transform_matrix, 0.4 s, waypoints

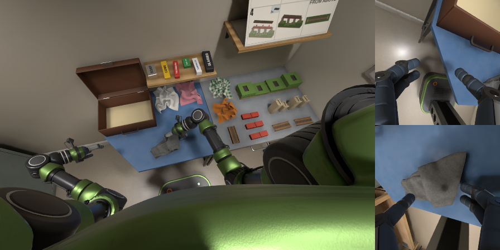R 402 -9 81, -3 38 -93, 6 -92 -38, 77, tips 0 -48 146, 12 46 146, -12 46 147. L 421 419 122, 34 -24 -91, 17 -94 31, 60, tips 0 39 145, 12 -38 147, -12 -38 146. Base. Camera 91 -13 939, 40 -10 -91, -24 -97 0
right matrix: 0.998 0.063 -0.028 0.402 0.069 -0.924 0.375 -0.009 -0.003 -0.376 -0.927 0.081; gripper: 0.077; thumb: 0.000 -0.048 0.146; index: 0.012 0.046 0.146; middle: -0.012 0.046 0.147
left matrix: 0.925 0.165 0.342 0.421 0.255 -0.937 -0.237 0.419 0.281 0.306 -0.910 0.122; gripper: 0.060; thumb: 0.000 0.039 0.145; index: 0.012 -0.038 0.147; middle: -0.012 -0.038 0.146
base: 0.000 0.000 0.000

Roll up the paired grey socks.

right matrix: 1.000 -0.026 0.009 0.401 -0.028 -0.888 0.459 -0.016 -0.004 -0.459 -0.888 0.066; gripper: 0.070; thumb: 0.000 -0.045 0.146; index: 0.012 0.043 0.146; middle: -0.012 0.043 0.147
left matrix: 0.925 0.166 0.341 0.421 0.255 -0.937 -0.237 0.419 0.281 0.306 -0.910 0.122
